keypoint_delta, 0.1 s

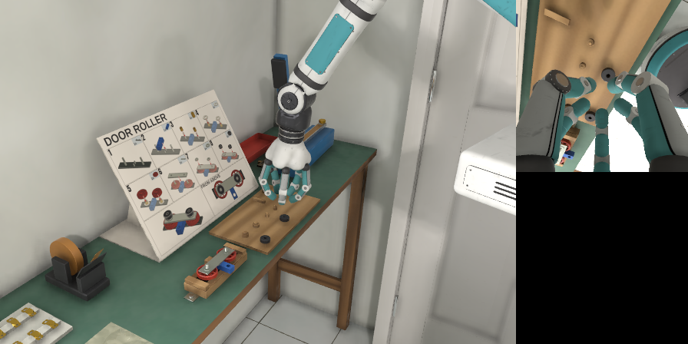R 67 586 1064, -8 100 4, 47 7 -88, 33, tips 0 -25 146, 23 -8 146, 14 20 146, -14 19 146, -23 -7 146. Camera 665, 0 44 90, 100 -1 0

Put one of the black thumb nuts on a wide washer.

R496508509504503489529498495t500500500i501500500m500501500r500500500l499499500
